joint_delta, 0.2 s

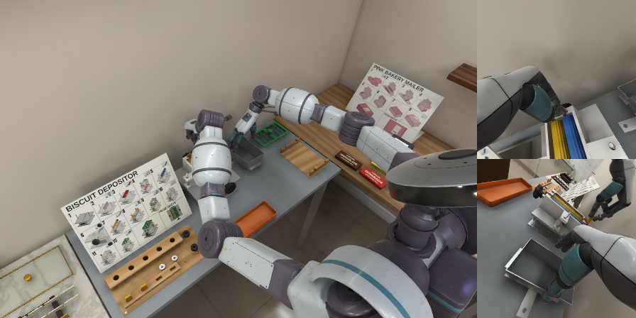R joints 80 32 -71 48 108 -74 -83, 847 -240 960, 7 -1 -100, 0 100 -1, 114, tips 21 -9 153, 34 125 155, 9 125 155. L joints 67 6 -40 69 14 -81 38, 905 -5 1045, 4 0 -100, -100 -7 -4, 0, tips 21 -47 153, 24 -71 155, 9 -56 78. Torso joints 555. Base. Camera 27 564 2052, 50 -47 -73, -66 -75 4

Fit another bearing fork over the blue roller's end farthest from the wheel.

R500500500501500500501499t500501501i500500500m500500500 L495503500507493504507500t502492498i501509497m500500500 B500500500
